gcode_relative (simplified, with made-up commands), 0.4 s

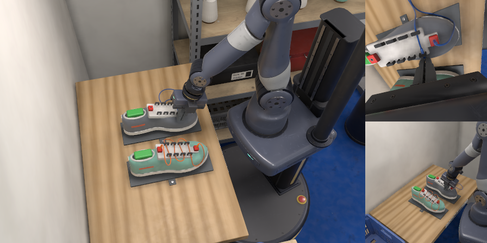R 331 -134 108, 28 -8 -96, -92 27 -30, 2. Base. Camera 706 562 1239, -27 -49 -83, -88 48 0

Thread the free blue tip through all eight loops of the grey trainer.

G91 G1 X6.1 Y37.5 Z14.9 A-0.6 B0.3 C2.5 S0.0
